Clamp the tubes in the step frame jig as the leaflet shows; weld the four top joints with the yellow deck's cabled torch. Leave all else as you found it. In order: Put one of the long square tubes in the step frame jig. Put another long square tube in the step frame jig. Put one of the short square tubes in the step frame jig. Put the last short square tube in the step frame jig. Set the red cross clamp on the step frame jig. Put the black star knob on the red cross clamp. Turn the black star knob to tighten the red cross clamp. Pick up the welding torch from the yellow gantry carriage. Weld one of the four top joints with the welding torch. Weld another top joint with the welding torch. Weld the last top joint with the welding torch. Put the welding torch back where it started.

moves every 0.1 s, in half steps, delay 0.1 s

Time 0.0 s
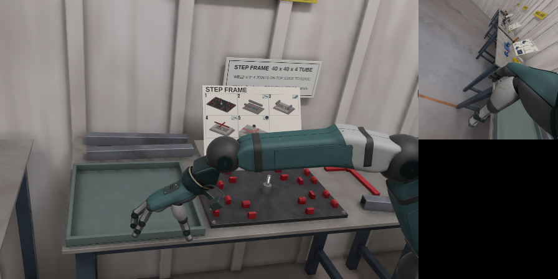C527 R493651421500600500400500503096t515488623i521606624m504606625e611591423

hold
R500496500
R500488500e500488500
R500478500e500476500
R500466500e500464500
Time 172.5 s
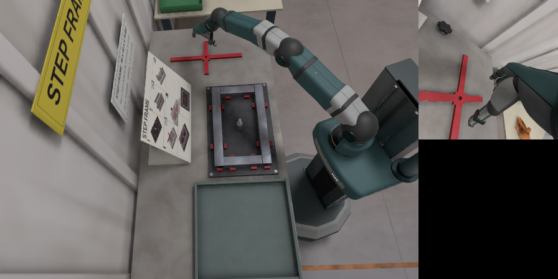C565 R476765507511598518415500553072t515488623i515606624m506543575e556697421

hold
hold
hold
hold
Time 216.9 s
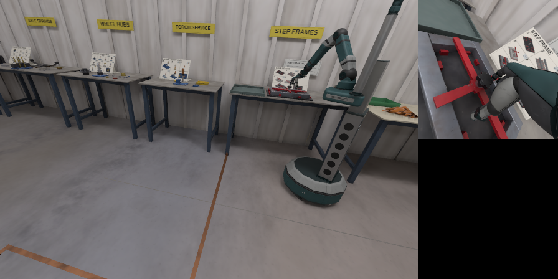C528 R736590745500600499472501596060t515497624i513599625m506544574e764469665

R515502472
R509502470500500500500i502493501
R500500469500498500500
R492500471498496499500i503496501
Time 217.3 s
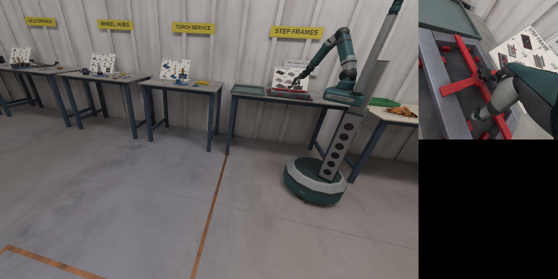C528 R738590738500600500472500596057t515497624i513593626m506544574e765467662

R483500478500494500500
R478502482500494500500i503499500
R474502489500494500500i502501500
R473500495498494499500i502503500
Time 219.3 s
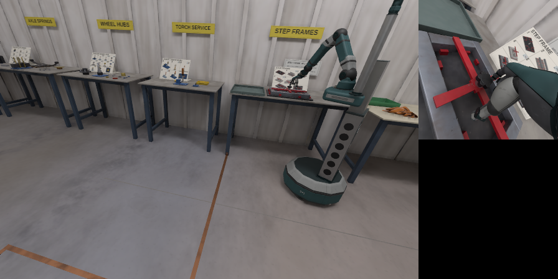C528 R736591745500600499472500596060t515497624i513601624m506544574e764469665

R514500473i501493502
R508500472i502492502
R499500471
R491502473500496500500i502494501
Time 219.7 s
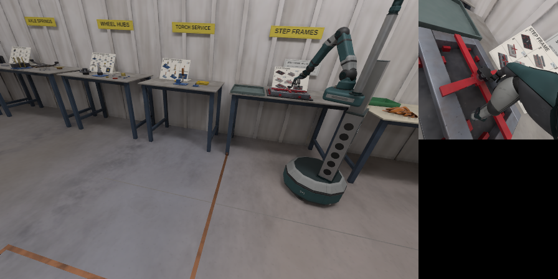C528 R738591738500600500472500596057t515497624i514594626m506544574e765467662

R483500478500494500500
R480500483i502499500
R486500489498496499500i502501500
Ri502503500
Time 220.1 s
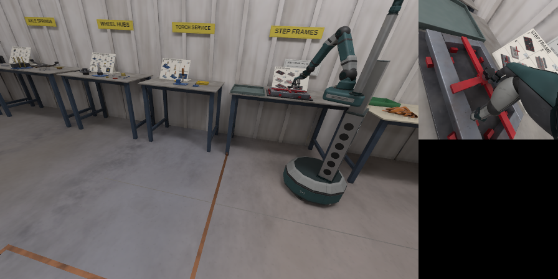C528 R736591735500600499469501595056t516497624i515592626m506544574e764466661

Ri502503500
Ri502503500
Ri501504499
R494500501
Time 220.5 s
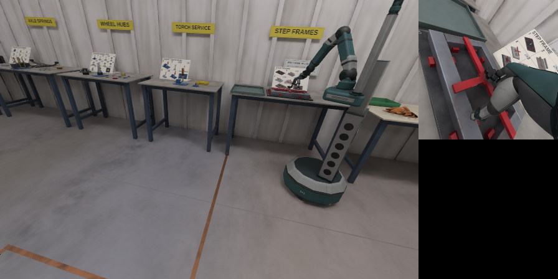C528 R735591735500600499469501595057t516497624i516593626m506544574e764466661

R484500500500498500500i501505499
R475500499500494500500
R471500506i501506499
R471500513502496501500i501506499
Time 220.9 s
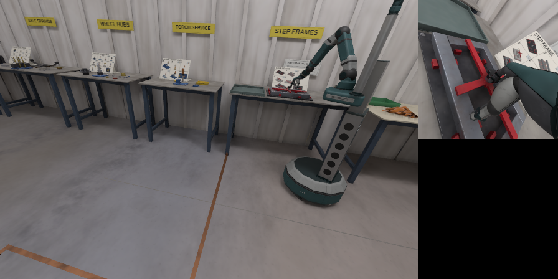C528 R732591735500600499467501594057t516497624i516593626m506544574e762467661

R475500518502496501500i500507499
R481500523
R487500529i499508498
R494500534i498510498
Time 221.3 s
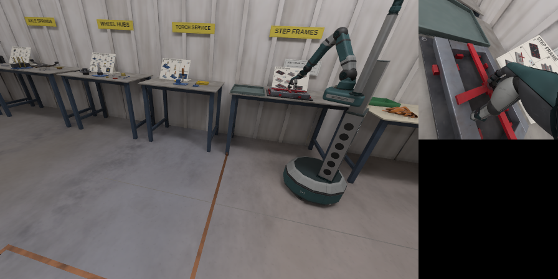C528 R728591739500600499465501594057t516497624i518594626m506544574e761469663

R502500534500502500500
R512500531500504500500i497506498
R519500523500506500500i497502499
R523498519502506501500i497500499
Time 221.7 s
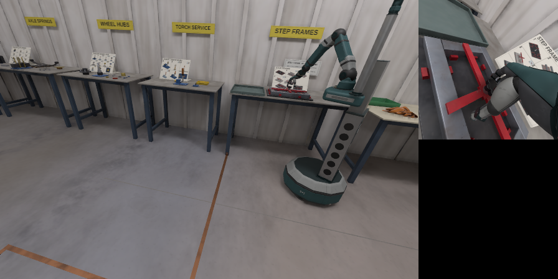C528 R729591745500600499467501594061t516497624i516602624m506544574e761470666

R528500512502506501500i497499500
R527500505500506500500i498497500
R528500496500506500500i498496501
R528500489500506500500i499494501
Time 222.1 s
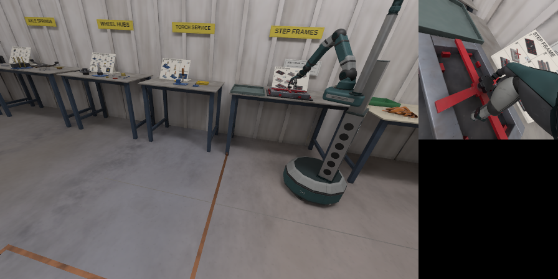C528 R733591746500600499470501595061t515497624i514602624m506544574e763470666

R527500483i500493501
R521500478i500493501
R514500473i501493502
R506500471i501493502
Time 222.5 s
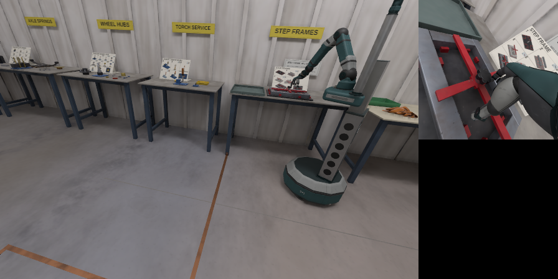C528 R738591742500600500472500596059t515497624i513599624m506544574e764468664

R499500471i502493502
R491500473500496500500
R483500478500494500500
R477500481500494500500i503499501
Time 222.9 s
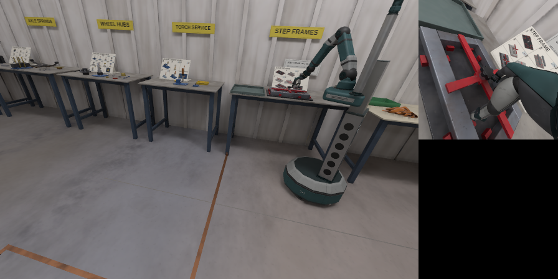C528 R737591737500600500471500596056t515497624i513592626m506544574e764467661

R470500479498492499500i504501500
R467498482498490499500i505502500
R473500495502488497500i503504500
R485500509504486493500i499503499
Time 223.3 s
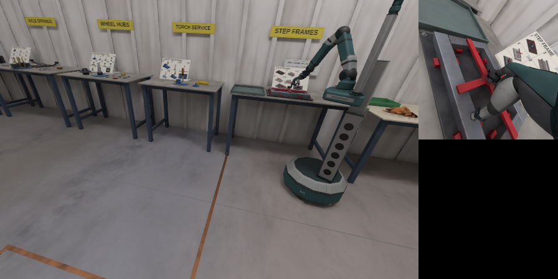C528 R732591734502600501464500593057t516497624i517595626m506544574e763466660

R491502523507480488500i499502499
R487502529511476486500i499503499
R484502537513472482500i499508499
R483504543513470482500i500515498
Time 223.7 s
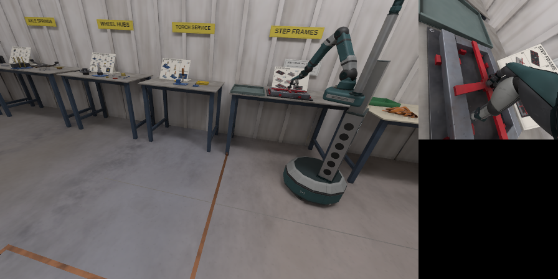C528 R731591738510599508450498587049t516497624i515578627m506544574e761468663

R482506548513470480500i500524497
R483508551513472480500i499533496
R484510553511474481500i498542495
R487510555512476484500i498552493
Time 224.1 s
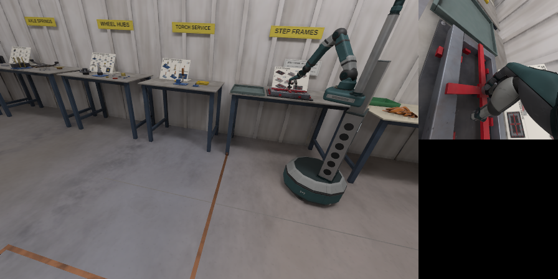C528 R729591744522595521431500573039t516497624i518559624m506544574e759470665

R490510555510482487500i497562491
R493510550508488491500i496572488
R499508544i496577488
R503508542i495580488
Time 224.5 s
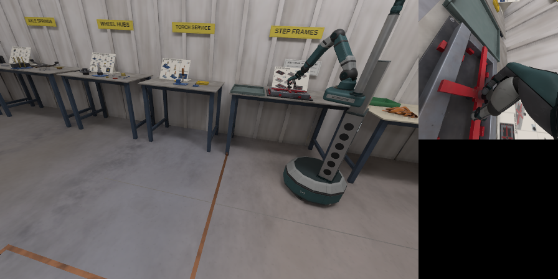C528 R727591746525593527425501567034t515497624i519548622m506544574e758472667

Ri494582488
hold
Ri493582488
Ri492582488
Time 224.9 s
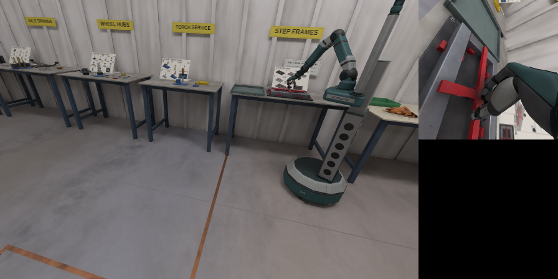C528 R727591747525593526425501567033t515497624i519547622m506544574e758472667

hold
hold
Ri491582487
hold
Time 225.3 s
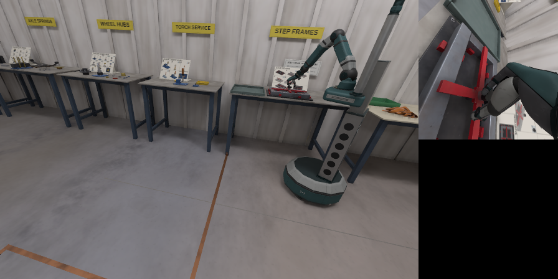C528 R727591747525593526425501567033t515497624i519547622m506544574e758472667

hold
hold
R509506536
hold
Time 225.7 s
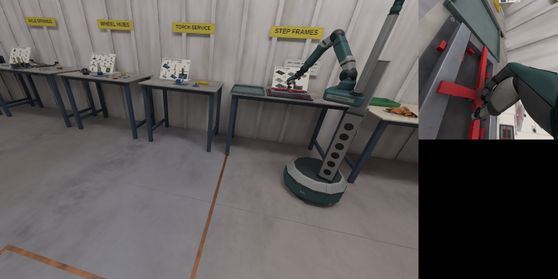C528 R726591747525593527425501567033t515497624i519546621m506544574e758472667

hold
hold
hold
hold
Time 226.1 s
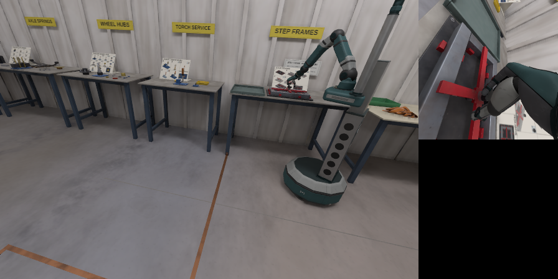C528 R726591747525593527425501567033t515497624i519546622m506544574e758472667

Ri491583488
hold
hold
hold
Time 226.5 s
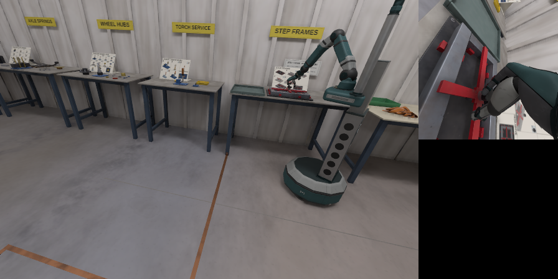C528 R727591746525593526425501567034t515497624i518548623m506544574e758472667

hold
hold
hold
hold
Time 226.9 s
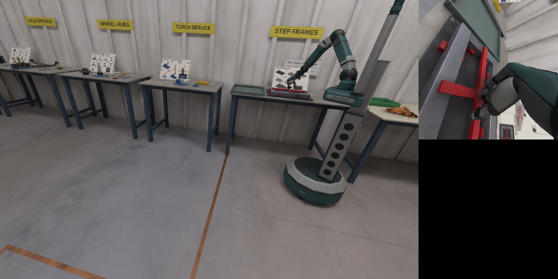C528 R727591746525593526426501567034t515497624i518548623m506544574e758472667

hold
hold
hold
hold
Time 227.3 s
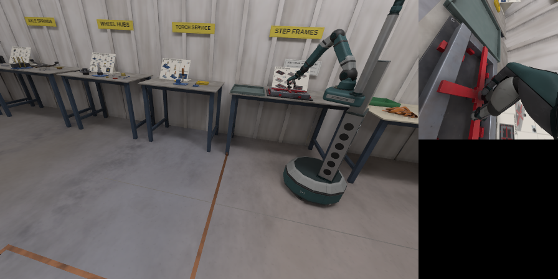C528 R727591746525593526426502567034t515497624i518548623m506544574e758472667

hold
Ri492582487
hold
hold
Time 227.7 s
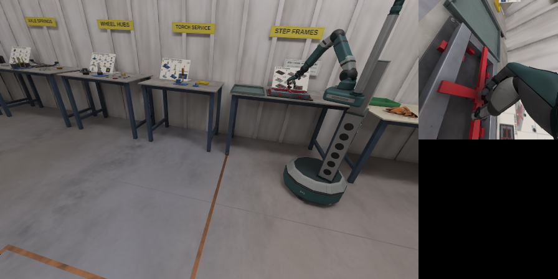C528 R727591746525593526426502567034t515497624i518548623m506544574e758472667

hold
hold
hold
hold
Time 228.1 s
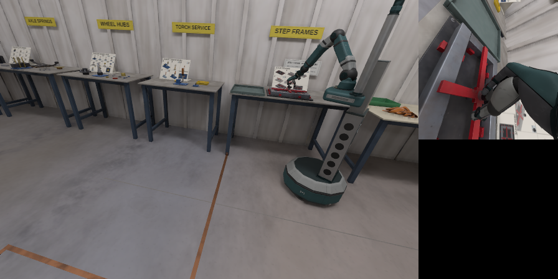C528 R727591746525593526426502567034t515497624i518548623m506544574e758472667

hold
hold
hold
hold
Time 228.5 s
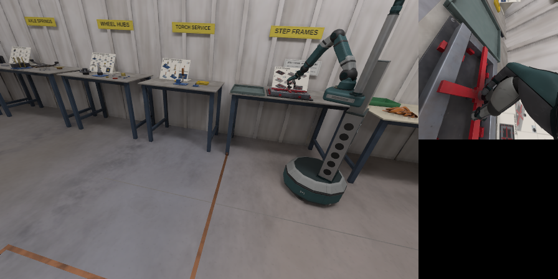C528 R727591746525593526426502567034t515497624i518548623m506544574e758472667

hold
hold
hold
hold
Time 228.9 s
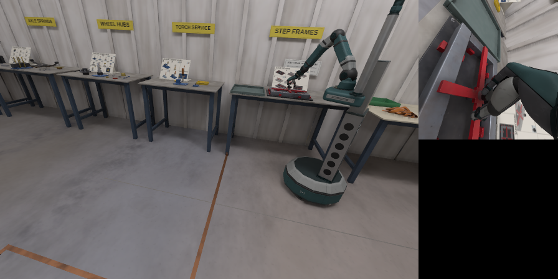C528 R727591746525593526426502567034t515497624i518548623m506544574e758472667

R505504515502500501500
R504500490502498501500
R500502484
R492502486500498500500
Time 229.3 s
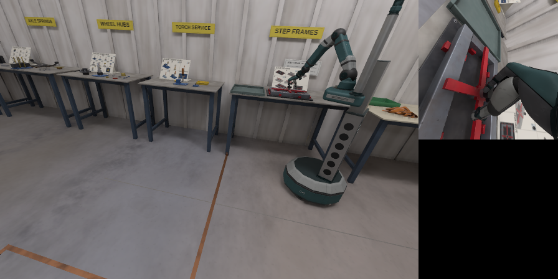C528 R729591743525593526425501566043t515497624i515566627m506544574e759470664

R476502501500496500500
R474502524i499537485
R492504535502500501500i504483508
R505502545506504501500i504473513
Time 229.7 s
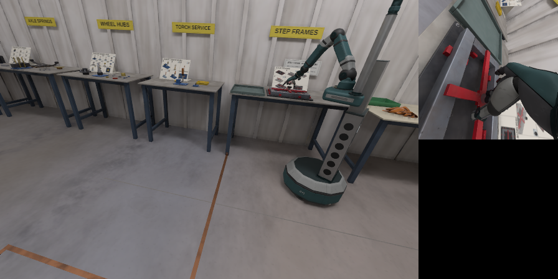C528 R724591746524593527424501565069t515497624i513618617m506544574e757471666

R513504541504504500500i502479508
R518504528502504501500i501492501
R514502511500504500500i500499499
hold
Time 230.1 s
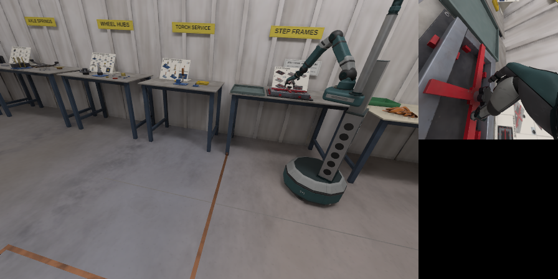C528 R727592751525593528426500567058t516497624i515595626m506544574e758473669

R502500501
hold
hold
hold
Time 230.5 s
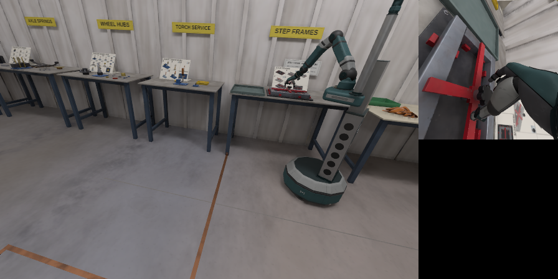C528 R727592752525593528426500567058t516497624i515596625m506544574e758473669

hold
R501500498
hold
hold
